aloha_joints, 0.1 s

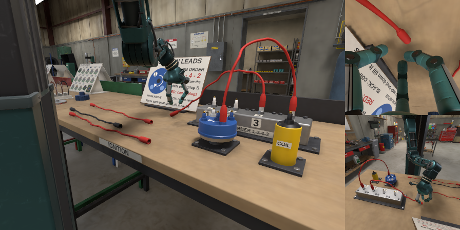R joints -56 19 84 -34 -86 -102, 376 357 78, 1 18 -98, -93 36 5, 24, tips 0 -37 152, 10 6 153, -10 6 153. Torso joints 819. Base. Camera 3 -427 234, 42 87 -25, 90 -43 0
[-0.983, 0.334, 1.472, -0.594, -1.499, -1.773, 0.16, 0.000, -0.037, 0.152, 0.010, 0.006, 0.153, -0.010, 0.006, 0.153, 0.819, 0.000, 0.000, 0.000]

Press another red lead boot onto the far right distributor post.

[-0.982, 0.336, 1.444, -0.595, -1.476, -1.759, 0.16, 0.000, -0.037, 0.152, 0.010, 0.006, 0.153, -0.011, 0.006, 0.153, 0.819, 0.000, 0.000, 0.000]
